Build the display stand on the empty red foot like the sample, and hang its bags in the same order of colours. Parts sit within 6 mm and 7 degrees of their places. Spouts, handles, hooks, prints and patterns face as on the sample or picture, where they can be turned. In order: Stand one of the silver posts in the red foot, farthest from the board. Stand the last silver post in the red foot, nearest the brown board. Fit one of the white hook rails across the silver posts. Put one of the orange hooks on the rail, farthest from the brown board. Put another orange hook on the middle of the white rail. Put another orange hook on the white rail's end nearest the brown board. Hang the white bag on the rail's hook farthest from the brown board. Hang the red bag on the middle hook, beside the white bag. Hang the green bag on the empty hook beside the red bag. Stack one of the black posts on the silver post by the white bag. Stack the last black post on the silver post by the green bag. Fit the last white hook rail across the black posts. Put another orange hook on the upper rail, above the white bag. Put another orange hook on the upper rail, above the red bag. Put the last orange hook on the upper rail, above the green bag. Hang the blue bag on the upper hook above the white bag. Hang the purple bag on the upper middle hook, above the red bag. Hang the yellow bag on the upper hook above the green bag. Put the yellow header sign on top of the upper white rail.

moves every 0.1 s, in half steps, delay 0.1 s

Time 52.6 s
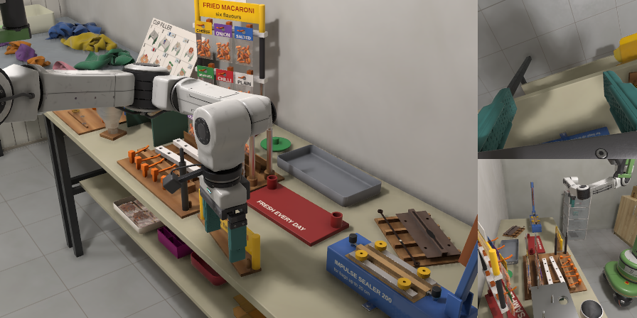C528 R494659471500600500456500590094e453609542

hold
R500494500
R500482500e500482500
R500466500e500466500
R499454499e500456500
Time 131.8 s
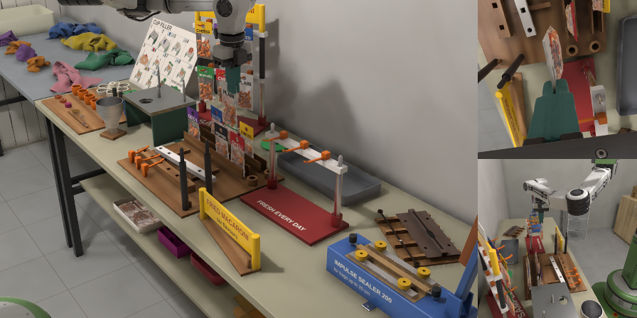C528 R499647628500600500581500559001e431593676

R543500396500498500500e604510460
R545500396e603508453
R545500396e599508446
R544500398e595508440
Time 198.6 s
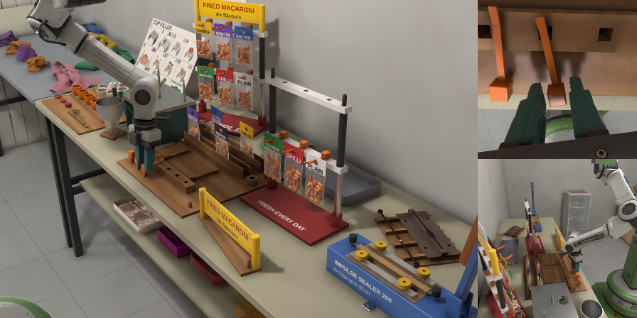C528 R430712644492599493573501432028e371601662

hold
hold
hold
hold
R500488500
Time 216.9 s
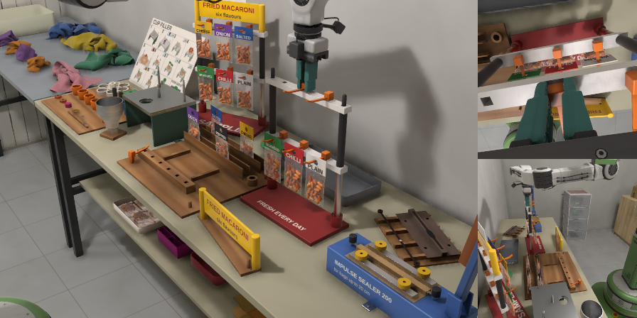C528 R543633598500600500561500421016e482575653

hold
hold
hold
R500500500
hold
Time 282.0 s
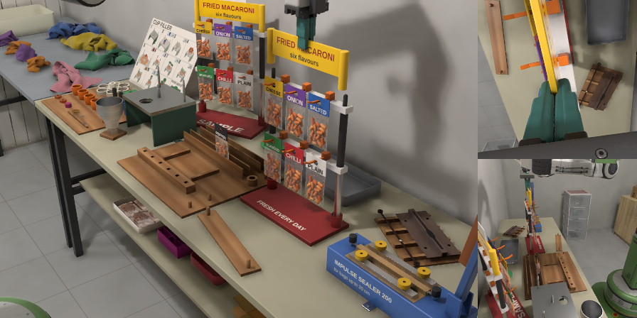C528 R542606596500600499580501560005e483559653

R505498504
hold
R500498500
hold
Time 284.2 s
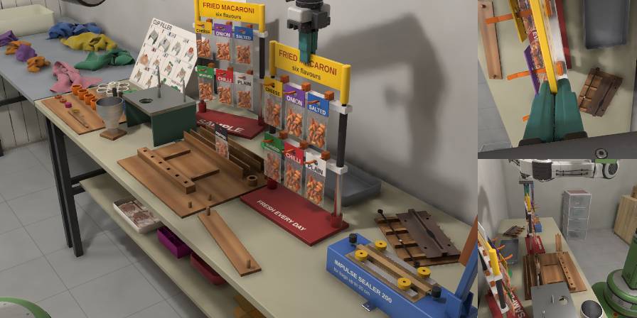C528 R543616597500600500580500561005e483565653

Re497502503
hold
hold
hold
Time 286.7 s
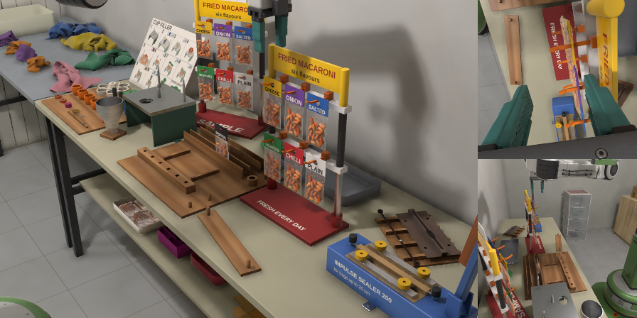C528 R518608599501600500579499561059e470562665

R422568502e455546524
R430566503e459540519
R449548504e466532515
R468530501e479522508
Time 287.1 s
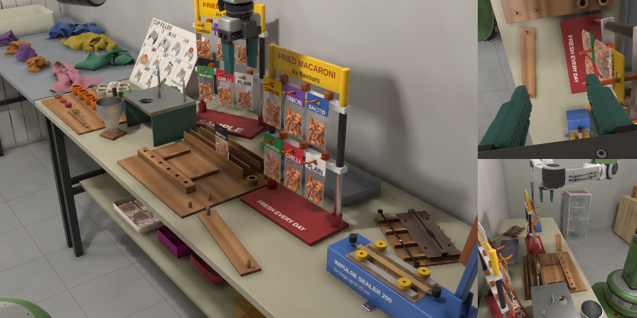C528 R501622600500600500579500561059e459571671

R485514500
hold
hold
hold
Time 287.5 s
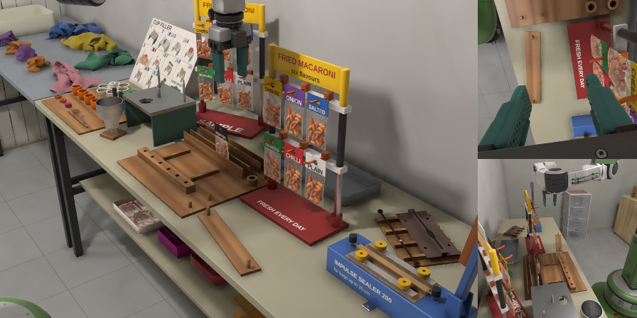C528 R497626600500600500579500561059e457574672

hold
hold
hold
hold
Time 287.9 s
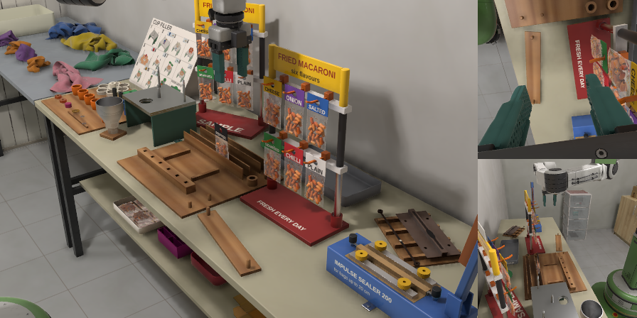C528 R497626600500600500579500561059e457574672

hold
hold
hold
hold
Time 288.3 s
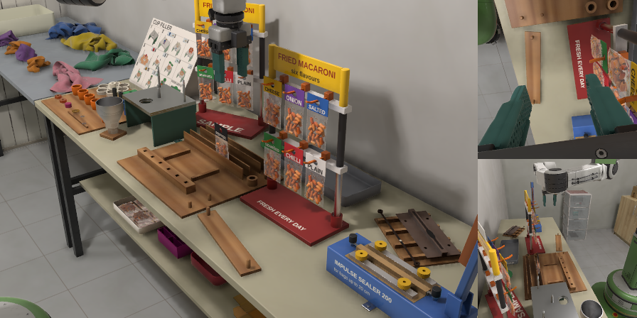C528 R497626600500600500579500561059e457574672

done
